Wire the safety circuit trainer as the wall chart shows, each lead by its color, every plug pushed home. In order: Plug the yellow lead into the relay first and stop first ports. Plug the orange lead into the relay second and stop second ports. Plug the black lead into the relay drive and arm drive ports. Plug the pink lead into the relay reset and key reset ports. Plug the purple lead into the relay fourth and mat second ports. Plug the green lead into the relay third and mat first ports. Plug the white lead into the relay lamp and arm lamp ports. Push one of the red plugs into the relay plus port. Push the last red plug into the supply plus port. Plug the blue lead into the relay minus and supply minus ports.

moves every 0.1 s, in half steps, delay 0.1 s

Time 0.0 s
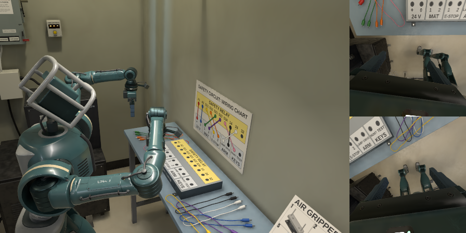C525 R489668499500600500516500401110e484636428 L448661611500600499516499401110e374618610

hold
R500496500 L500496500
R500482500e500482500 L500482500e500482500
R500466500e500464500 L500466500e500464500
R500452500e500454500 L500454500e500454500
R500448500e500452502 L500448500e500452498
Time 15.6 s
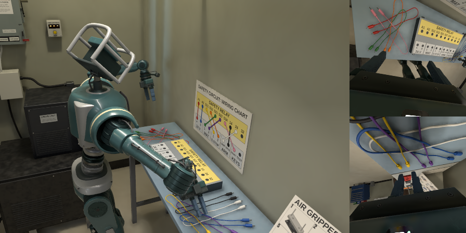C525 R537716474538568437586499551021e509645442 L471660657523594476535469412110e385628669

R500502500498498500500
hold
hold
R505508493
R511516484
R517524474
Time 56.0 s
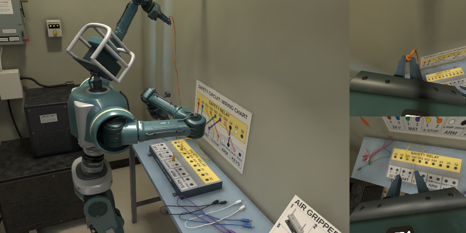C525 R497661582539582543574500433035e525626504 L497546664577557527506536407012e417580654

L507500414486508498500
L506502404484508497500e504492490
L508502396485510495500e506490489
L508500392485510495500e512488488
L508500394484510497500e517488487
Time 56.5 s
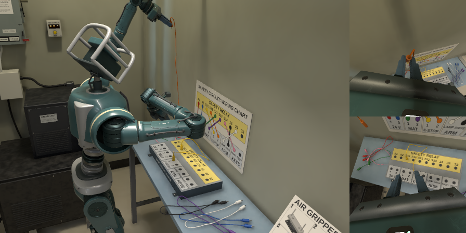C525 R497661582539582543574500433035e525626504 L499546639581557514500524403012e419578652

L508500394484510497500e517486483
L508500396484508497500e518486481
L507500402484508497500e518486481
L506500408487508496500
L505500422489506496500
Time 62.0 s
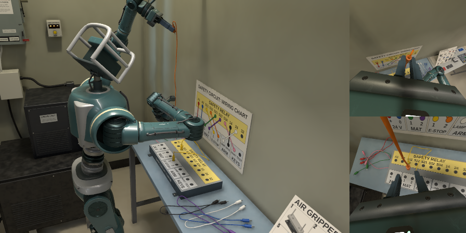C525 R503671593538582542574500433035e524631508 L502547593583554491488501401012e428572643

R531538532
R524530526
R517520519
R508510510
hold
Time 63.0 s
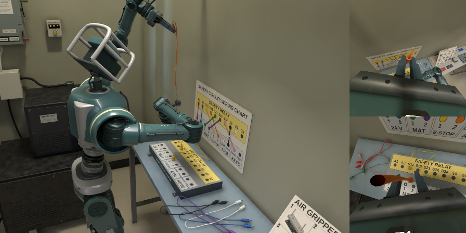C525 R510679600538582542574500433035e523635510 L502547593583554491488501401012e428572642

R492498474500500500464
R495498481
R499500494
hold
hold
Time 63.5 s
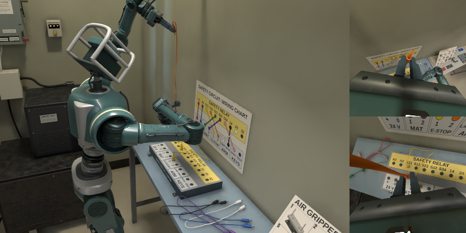C525 R509679597538582543574500433013e524635507 L502547593583554491488501401012e428572642

hold
hold
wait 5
R493508495 L505514509
R484516489 L511530520502502502500
R472530483 L518552536503504507500e497528532
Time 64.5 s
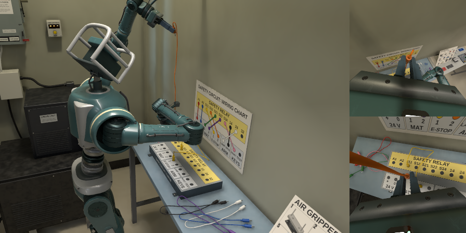C525 R508680596538582543575500433012e524636507 L503549594583555491488501401012e428572643

R465540478 L524570549502504511500e495538540
R467548478 L529582556504504511500e496548544
R477552482500502500500 L531588558504504511500e499552542
R488558490 L530590560504504513500e497552538
R496560497 L530590560504506513500e498550534
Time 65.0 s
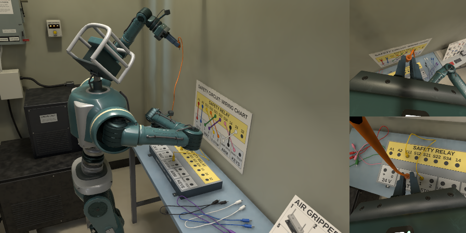C525 R500692591538582542574500433012e523642507 L510569608578562489484503401012e428583654

R504558503 L531588558504506513500e497548530
R508554503 L531588558504504511500
R513544504e496514497 L532590560504504511500
R521530508 L530588560504504511500
R530514513 L530588560504504511500
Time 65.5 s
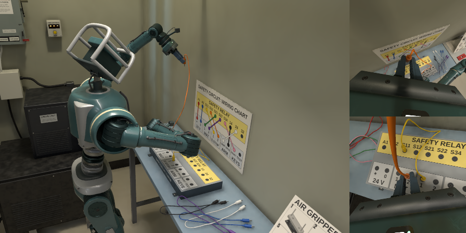C525 R502706592539582542574500433012e522649506 L519593624570571488479504402012e427597662

R534508514 L530588560504504511500
R538506515 L529590558504504513500
R540510515 L527592553506504513500e503530509
R540512517 L523594545506504511500e499528508
R538510517 L515598531504504511500
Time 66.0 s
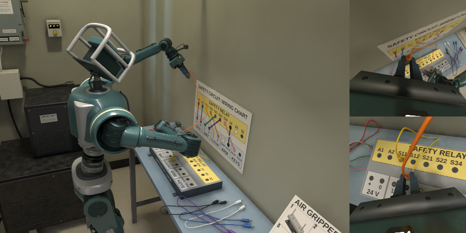C525 R512709596538582542574500433012e522649505 L526618639561579488474506404012e428607665

R536506516 L510604522504504511500
R534504514 L506606515504504511500
R531502511 L504608511504506511500
R527500511 L505610509504506511500e506532503
R521500510 L505610509504504511500e508530501
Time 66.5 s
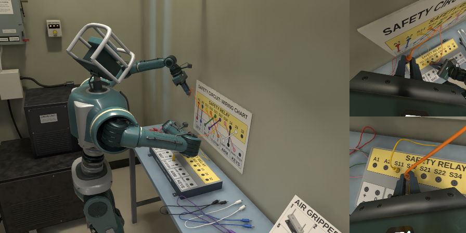C525 R521710600538582542574500433012e522650506 L529646644552585489469506405012e428617667

R513500506 L505608509504504511500e510530500
L502606511504504511500e513532498
L503594509502504511500e513526496
Re502494502 L503574507503504509500
L503546505503502505500
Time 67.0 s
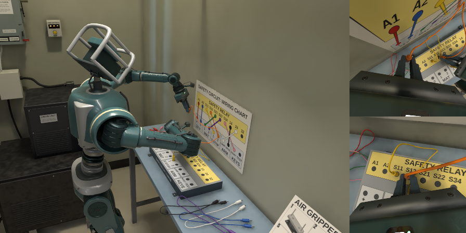C525 R524711601538582542574500433012e522649506 L530674647542590489464506407012e432625667

L500522502
R500500500
hold
hold
L500500500
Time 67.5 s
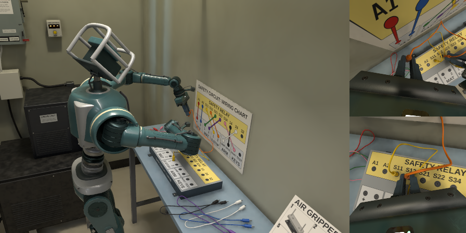C525 R524710601538582542574500433012e522648507 L530678647541591490464507407012e433627667

hold
hold
hold
hold
hold
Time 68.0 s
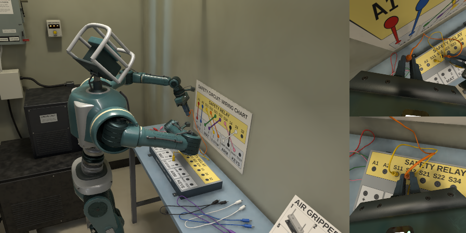C525 R524710601538582542574500433012e522648507 L530679647541591490464507407012e433627667

R500506500
R500512500
R500514500
R500514500
R500516500
R500516500
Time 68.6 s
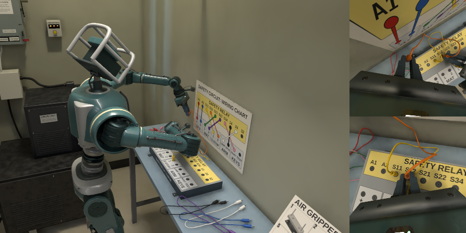C525 R524713601538582542574500433012e521650507 L530679647541591490464507407012e433627667

R500518500
R500522498
R498524498
R498526498
R498524498
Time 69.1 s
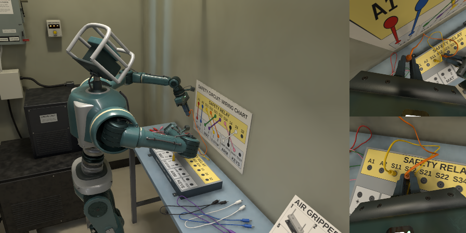C525 R524716601539581543574500433012e521652507 L530678647541590490464507407012e433627667

hold
hold
R498510498497500504514
R498504498497500504509
R500500498
hold
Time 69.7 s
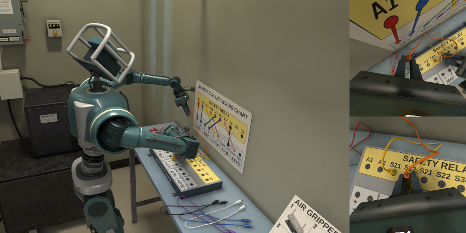C525 R523717601538582543574500433021e520653507 L530679647541591490464506407012e433627667

R500498500 L500498500
hold
hold
R497494495 L507502485
R492484490 L514506466498498498500
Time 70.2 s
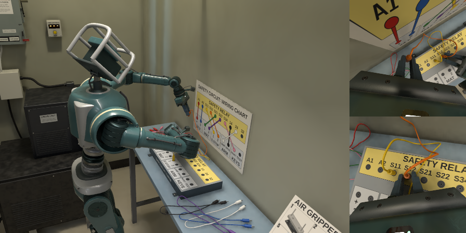C525 R524717600538582542574500433021e521652507 L530678647541590490464507407012e433627667

R487466483500500502500e510478488 L524512441499496496500
R481446481501500504500e513468482 L532516420497494493500
R483424483501500508500e516458478 L536518407497492493500
R487408483502502513500e516452476 L539518403497492493500
R492404476501502516500e516450468 L540518399497492493500
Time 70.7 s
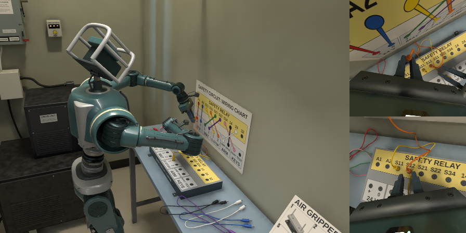C525 R520703596535583543574504433021e523646503 L538682628546588491469506405012e441628663

R498412463501500518500e514452452 L537518401497494493500
R506430440501500518500 L533516402497494491500
R512450417501502518500 L522516406497492491500
R517464401503502519500 L493512412497492493500
R520470396503502519500 L463506423497492493500
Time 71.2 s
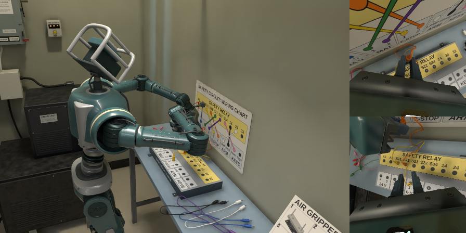C525 R521683581521587544571517432021e527635486 L545687601552585492476505403012e456631652

R521472392501500518500 L437500430495494493500
R521472392501500518500e465482382 L420498433495494493500e493500505
R521472392501502518500 L416498435497492495500
R520470394501502518500 L416498435497492495500
R521472392501500518500 L414500436497492495500
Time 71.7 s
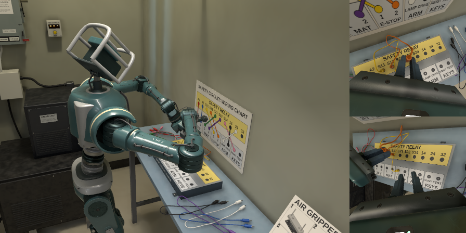C525 R526675552507589545566530431021e519632455 L526686583558581493483504401012e457632652

R523472392501500518500 L419502439497492493500e520514479
R523474392501502518500 L434516450497494493500
R523472390503502519500 L450534461497494493500
R521472392501502518500 L471554479497492493500
R523472392501502518500 L489570492499492494500
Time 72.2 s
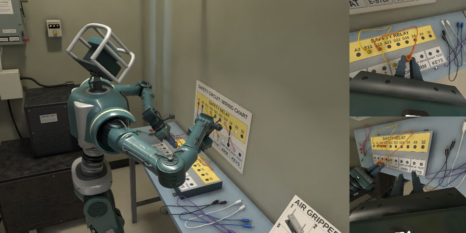C525 R531667523492588548559542432021e503630432 L508691569564577495490501401012e461639647

R522474396501500518500 L500572500499494496500e496546487
R521476404501500516500 L504566503497494495500e493536493
R515480425500500512500 L509550506e490530496
R510488451501502508500 L515534507498498498500e494518499
R506496477 L515518507e496510499
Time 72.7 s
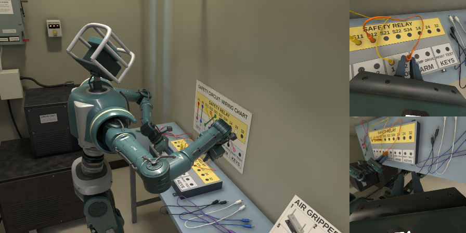C525 R536661499480585549552551432021e492628423 L509707570567574497496500400012e460651644

R503500492 L510508504e500500500
Le500498500
R500500500
hold
hold
L500508502
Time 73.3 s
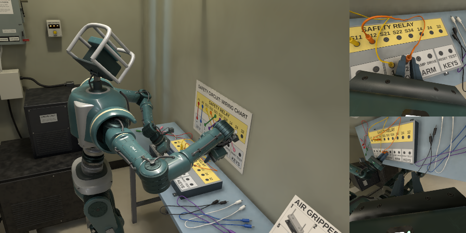C525 R536660497480585549551552432021e491628423 L511709570567574497496499400012e459651644

L498516502
L498518502
L500518502
L500518500
L500516500
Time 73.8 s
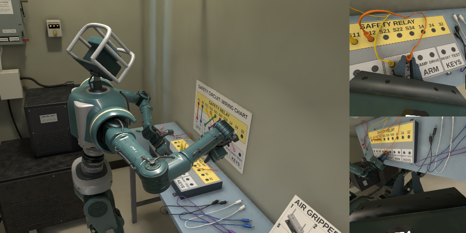C525 R536660497480585549551552432021e491628423 L511713571567574497496499400012e458654644

L498518500
L498522500
L498522502
L498526502
L498522502501500504500
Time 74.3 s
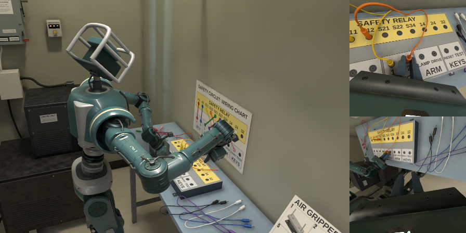C525 R536660497480585549551552432021e491628423 L511716571568573497496499400012e457656644

hold
hold
L498510502501500504515
L498502502501500504509e506490499
L498500500
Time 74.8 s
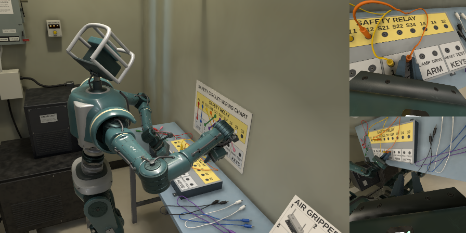C525 R536660497480585549551552432021e491628423 L511717571568573497496500400017e457657644

hold
L500498500
hold
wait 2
R500502500
R504508499498496498500
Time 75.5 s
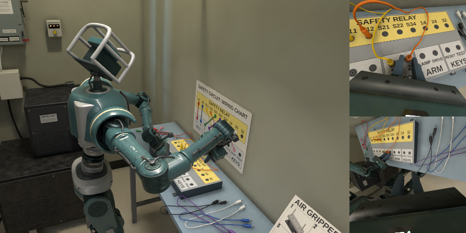C525 R537660497480585549551552432021e491627423 L511716571567574497496500400021e458655643

R511520496495494491500
R517534495490490486500
R524546492487486480500
R531558487484480473500
R536568482481472468500
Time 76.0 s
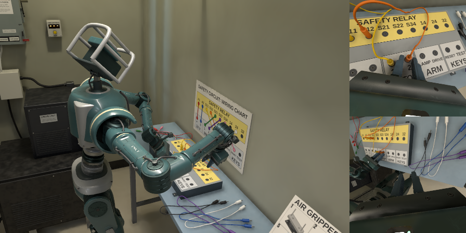C525 R540667496485589542561542433021e492628424 L511716571567574497496500400021e458655643

R540574479476466463500
R545576477472458461500
R545578475469450458500e513506508
R545576477467442458500e513504508
R546572480465434457500
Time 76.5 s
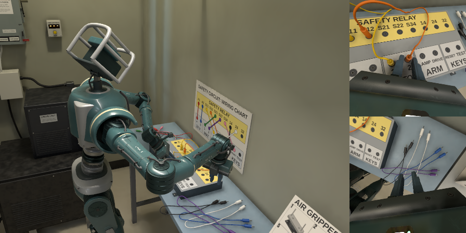C525 R551687490506598519590503456021e495631426 L511716571567574497496500400021e458655643

R543568483461426457500
R538562490458422458500
R535554500458418462500
R529550511455414464500
R519544519457414466500
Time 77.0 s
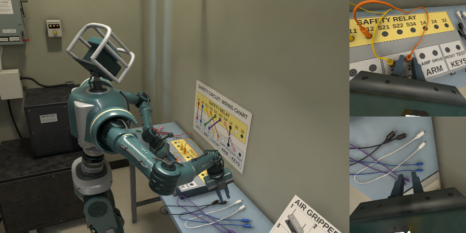C525 R562705487537593500589464529021e498634428 L511716571567574497496500400021e458655643

R509538528459416469500
R502534535460418471500
R495532542462422475500
R487530542465426478500
R483524542471434479500e507506507
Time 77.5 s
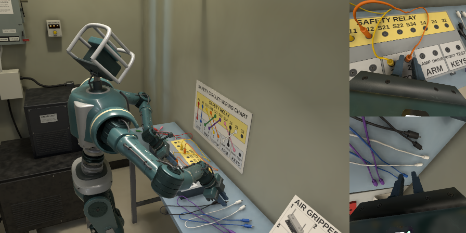C525 R564715495560580506529472592021e500639431 L511716571567574497496500400021e458655643

R479520537475444481500
R480516533478452484500
R481516527484462487500
R486512520489474492500
R492506511495486495500
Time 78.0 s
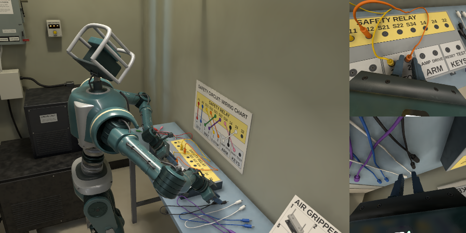C525 R559721504566573521476493597021e502641433 L511716571567574497496500400021e458656644

R495502503498494498500
R498500500
hold
hold
R508504503
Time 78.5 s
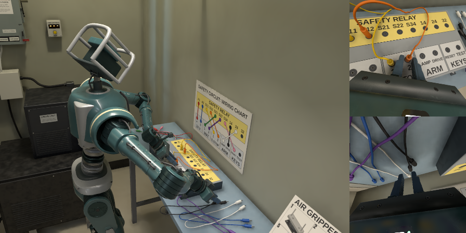C525 R558722506566572524470496595021e502641433 L511716571567574497496500400021e458655644

R517510509500498500500
R526516515
R529518519500496500500
R526518517
R519518509500498500500
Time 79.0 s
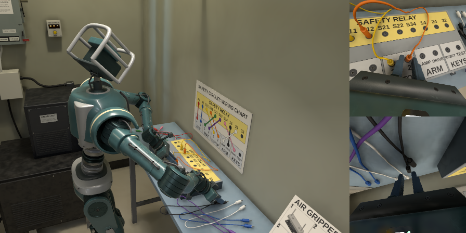C525 R563725509565572525467496594021e505643436 L511716571567574497496500400021e458656644

R513520506
R511520504
R508516503
R506512501
hold
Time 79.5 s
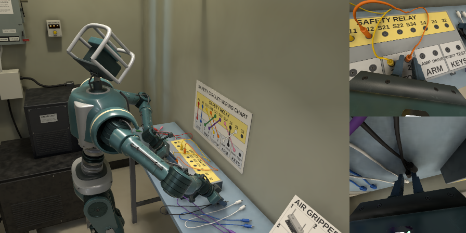C525 R567730510565572526467496594021e507646440 L511716571567574497496500400021e458656644

hold
R500500500500500500479
hold
hold
hold
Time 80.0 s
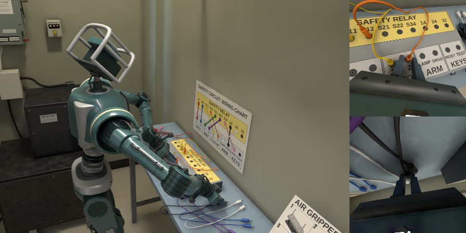C525 R567730510565572526467496594013e507647440 L511716571567574497496500400021e458656644

hold
hold
hold
R500494500 L494494499
R500484500 L488486500
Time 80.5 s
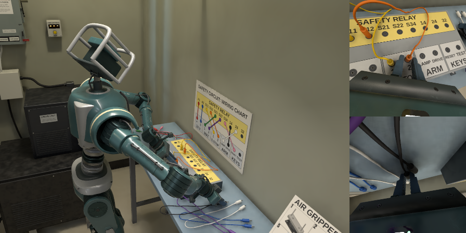C525 R567730510565572526467496594012e507647440 L511716571567574497496500400021e458656644

R498468498502502500500 L482470501
R497454495506506501500 L476456500500500502500
R497436493510510504500 L478436500499498504500e505468509
R495418493511512504500 L482420499499496504500e511458506
R492406490516514503500 L486408498499494506500e516452501
